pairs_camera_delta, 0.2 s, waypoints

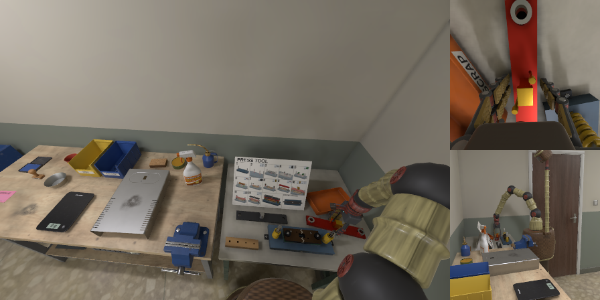R 593 406 870, 0 73 68, -26 66 -71, 64. Base. Camera 1753, 0 -73 -68

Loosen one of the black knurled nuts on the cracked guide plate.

position x=-1 y=-1 z=-1 rotation rx=+0.1 ry=+0.0 rz=+0.0 | base forward=+0 left=+0 turn_left=+0.0
